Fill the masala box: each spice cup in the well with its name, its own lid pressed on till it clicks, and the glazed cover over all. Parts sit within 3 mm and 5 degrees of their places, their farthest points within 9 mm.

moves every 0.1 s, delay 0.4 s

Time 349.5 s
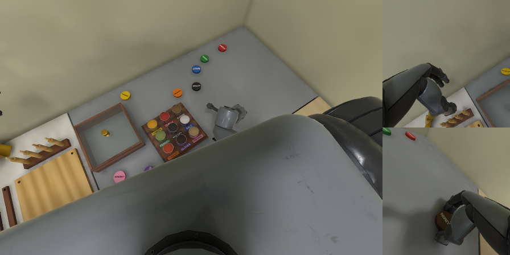C569 R548681333501600501576499565060t516509624i527585625m506585624r487540567e588605254 L366594306501600501555500416053t517488624i527419625m506419625r487459566e379520199 E477569

R500501500t500504500i500496500m500495501
hold
R500502500m500495500
Rt500504500i500495500m500494500
R501503500t500504500m500494500
Rt500504500i500495500m500495500
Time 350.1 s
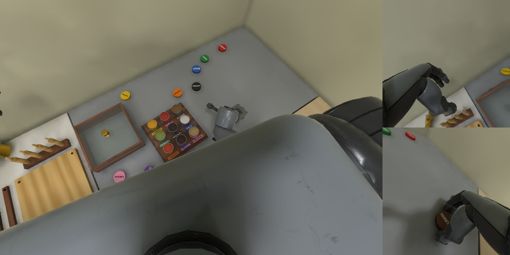C569 R548681333501600501576499565056t517510624i527582625m506581625r487540567e588605254 L366594306501600501555500416053t517488624i527419625m506419625r487459566e379520199 E477569

R501503500500500499500t501505500i499494500m500494500
Ri499494500m500494500
Rt501500500i499494500m500499500
Rt501501500i500498500m500498499
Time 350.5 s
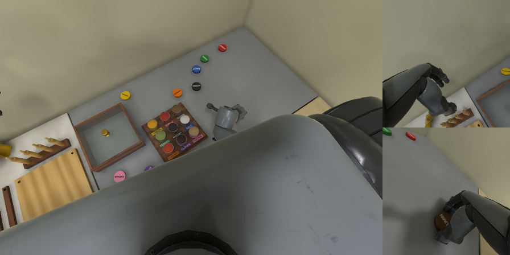C569 R548681333500600501576499565050t516510624i526577625m506575625r487540567e588605254 L366594306501600501555500416053t517488624i527419625m506419625r487459566e379520200 E477569

Rt501507499i500497499m500496498r500500499
R501502499t501513499i500495499m500494498r500500497
R501500499t501517498i499493498m500493498
R501499500t501516499r500500497
R500496501t501516499i499493499m500492499r500500497
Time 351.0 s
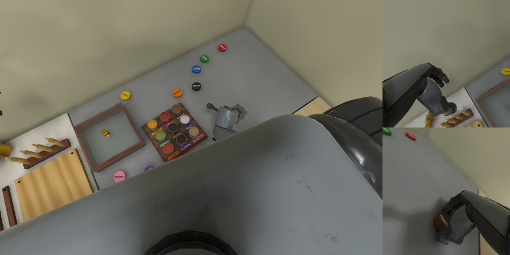C569 R548681333501600501576498565047t516509624i526573625m506573625r487540567e588605254 L366594306501600501555500416053t517488624i527419625m506419625r487459566e379520200 E477569

R500488500m500492498r500500497
R500478500500499500500r500500497
R498466500500496500500
R494457501500493500500r500501497e513491500
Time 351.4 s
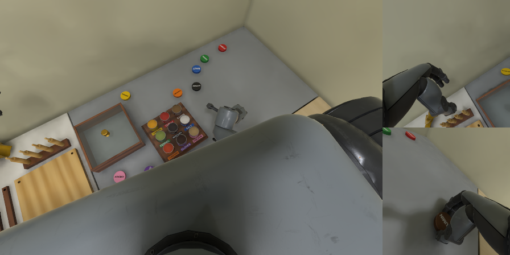C569 R548681333501600501576498565045t516511623i526572625m506572624r487540563e588605254 L366594306501600501555500416053t517488624i527419625m506419625r487459566e379520199 E477569

R482455503500490500500e509494508
R469460504500488500500e500502514
R457473506500487500500r500501498e489509520
R449487507500486500500e481514525
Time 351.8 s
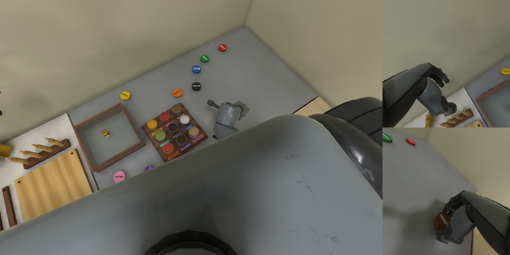C569 R548669333501600501573498568044t516511624i526573625m506572625r487540560e592602253 L366594306501600501555500416053t517488624i527419625m506419625r487459566e379520199 E477569

R445495507500485500500e477515527
R444499506500484500500e475514527
R445500506500484500500e472512526
R446500507500485500500e471510525
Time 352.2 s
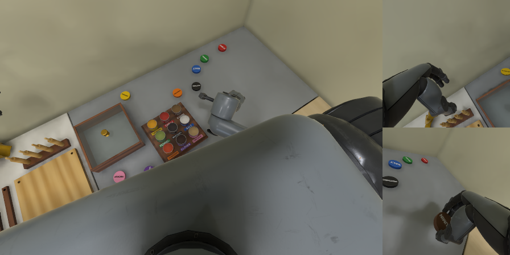C569 R533654335501600502559498580044t516511624i526572625m506572625r487542557e588605261 L366594306501600501555500416053t517488624i527419625m506419625r487459566e379520199 E477569

R446500506500486501500e469508524
R447500506500488501500e468507523
R453502505500490501500e470505520
R460504504500492501500
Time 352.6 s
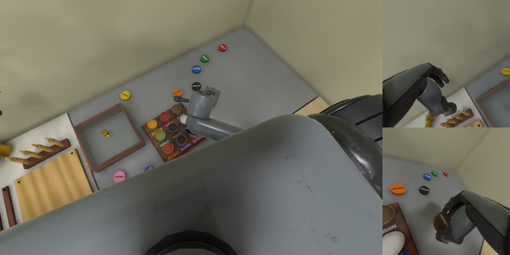C569 R509654338502600502539497592044t516511624i526572625m506572625r487542557e576611273 L366594306501600501555500416053t517488624i527419625m506419625r487459566e379520199 E477569

R473507503500495501500
R484508502
R493509501
R499510500500499500500
